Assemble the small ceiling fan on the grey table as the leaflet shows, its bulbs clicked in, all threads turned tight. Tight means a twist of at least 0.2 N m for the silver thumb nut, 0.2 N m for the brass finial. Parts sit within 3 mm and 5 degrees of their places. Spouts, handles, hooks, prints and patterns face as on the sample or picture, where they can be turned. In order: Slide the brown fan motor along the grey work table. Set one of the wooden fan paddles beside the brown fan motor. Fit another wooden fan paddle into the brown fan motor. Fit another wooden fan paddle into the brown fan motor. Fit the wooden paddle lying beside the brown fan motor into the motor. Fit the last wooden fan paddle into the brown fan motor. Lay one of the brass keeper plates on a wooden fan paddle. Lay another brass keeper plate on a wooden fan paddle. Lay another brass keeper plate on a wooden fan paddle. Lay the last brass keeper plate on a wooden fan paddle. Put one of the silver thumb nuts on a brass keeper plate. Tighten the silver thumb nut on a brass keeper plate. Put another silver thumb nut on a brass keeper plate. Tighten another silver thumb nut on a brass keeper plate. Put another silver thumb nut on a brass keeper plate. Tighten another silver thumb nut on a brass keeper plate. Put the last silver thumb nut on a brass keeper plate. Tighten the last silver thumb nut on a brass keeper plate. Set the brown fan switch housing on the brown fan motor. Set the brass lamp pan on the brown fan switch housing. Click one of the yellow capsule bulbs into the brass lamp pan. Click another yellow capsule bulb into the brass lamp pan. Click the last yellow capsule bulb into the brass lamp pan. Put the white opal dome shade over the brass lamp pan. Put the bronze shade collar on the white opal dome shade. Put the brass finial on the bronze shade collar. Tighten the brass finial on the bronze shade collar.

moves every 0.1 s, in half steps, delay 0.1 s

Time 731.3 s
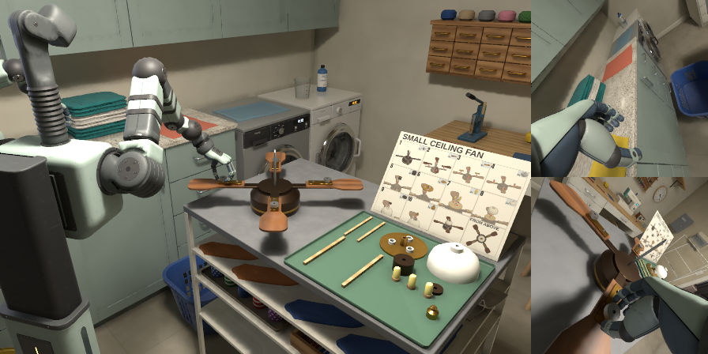C524 R460647573500600500600500490032t512516604i518561605m503560605r489557602e420548529 L314606598500600500489500401048t513491604i517430606m504430605r490429603e262562533

Rt500501500
hold
R500498496500478500500t500498500i500503500m500503500r500503500
R499498497500436500500t500495500i500505500m500505500r500505500
R500498496500404500500i500505500
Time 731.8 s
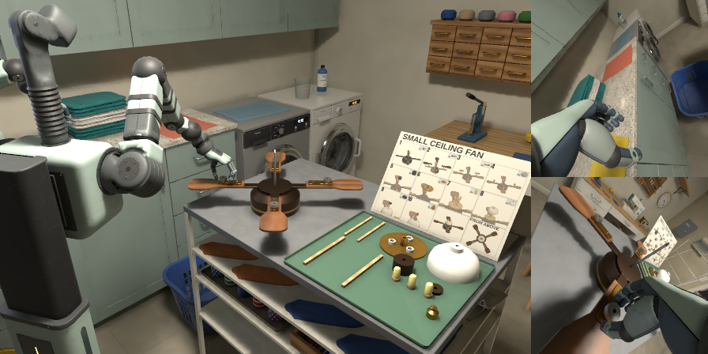C524 R460647573500600500600500502036t512516604i518563605m503564605r489564602e420547528 L314606598500600500489500401048t513491604i517430606m504430605r490429603e262562533

R499498494500392500500
R498498496501394498500
R498500499501396498500
R499502502500396500500e583490462
R502500501500396500500e572502472
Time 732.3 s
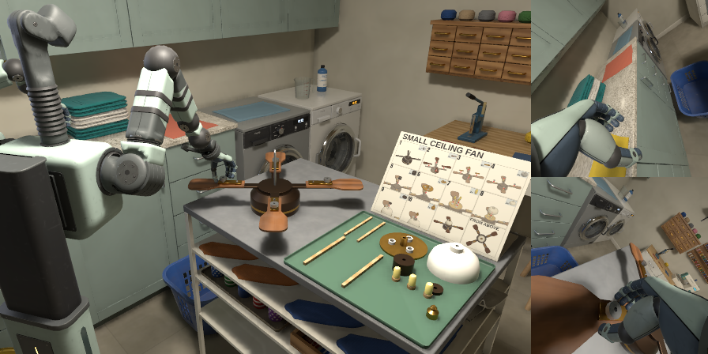C524 R459647572500600499557501583043t512512604i518567605m503567605r489568602e433539517 L314606598500600500489500401048t513491604i517430606m504430605r490429603e262562533

R500498500501396498500
R500498500501394498500
R501500498500392500500
R501500498500390500500
R501500498500390500500
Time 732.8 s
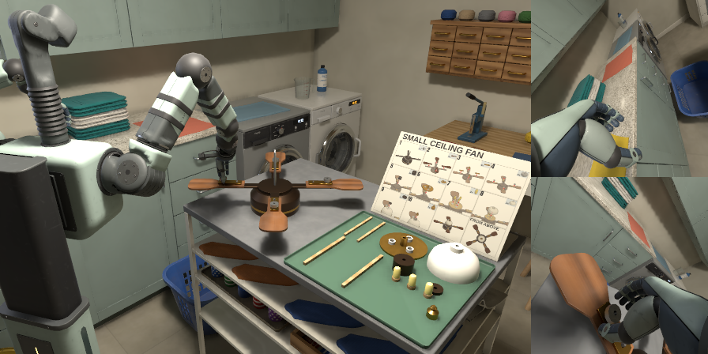C524 R459647573500600500466500594043t512512604i518567605m503567605r489568602e454543510 L314606598500600500489500401048t513491604i517430606m504430605r490429603e262562533

R498500499498390499500
R499500497498392499500t500504500i500497500m500497500r501497500
R498500496500390500500t500505500i500495500m500495500r501495500
R499500494500390500500t500501500i500498500m500498500
R500498496498392499500t500505500i500498500m500499500r500497500
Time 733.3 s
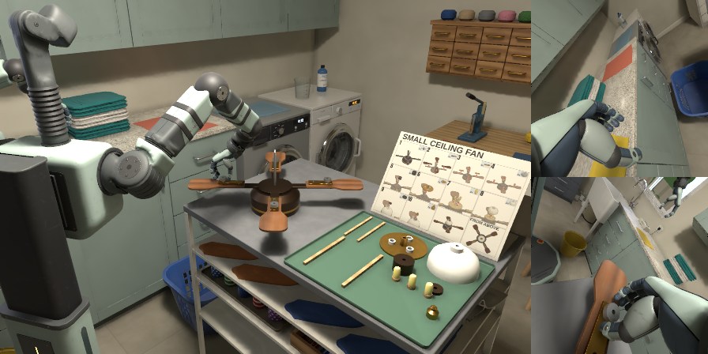C524 R458647573500600500403500522037t512515604i518564605m503564605r490564602e463557519 L314606598500600500489500401048t513491604i517430606m504430605r490429603e262562533

R500498496498392499500t501500500m500499500r500499500
R502500497498394499500t500501500m500499500
R502500497498410499500t500505499i500496499m500497499e489548536
R500498496500450500500t500501500i500499500m501500500
R499496494500484500500m500499500
